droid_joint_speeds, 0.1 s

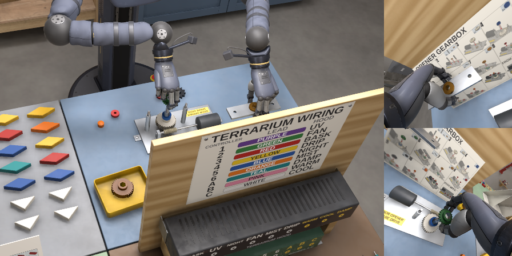R joints 89 33 -86 103 52 -85 78, 593 -105 149, 3 -1 -100, 99 -14 3, 39, tips 16 18 124, 24 72 126, 6 72 125, -10 41 58, -22 41 53. L joints 93 12 -76 46 63 -69 30, 768 102 222, 2 0 -100, -100 7 -2, 39, tips 15 -19 124, 24 -72 126, 7 -73 125, -10 -43 56, -22 -42 51. Torso joints 624. Camera 1674 -745 1571, -52 36 -78, 43 89 13

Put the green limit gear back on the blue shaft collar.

[-0.09, 0.09, -0.01, 0.03, -0.04, 0.23, -0.22, 0.75, 0.000, 0.000, 0.000, 0.000, 0.000, 0.000, 0.000, 0.000, 0.000, 0.000, 0.000, 0.000, 0.000, 0.000, 0.000, 0.00, -0.01, 0.00, -0.01, 0.00, 0.00, 0.00, 0.75, 0.000, 0.000, 0.000, 0.000, 0.000, 0.000, 0.000, 0.000, 0.000, 0.000, 0.000, 0.000, 0.000, 0.000, 0.000, 0.000]
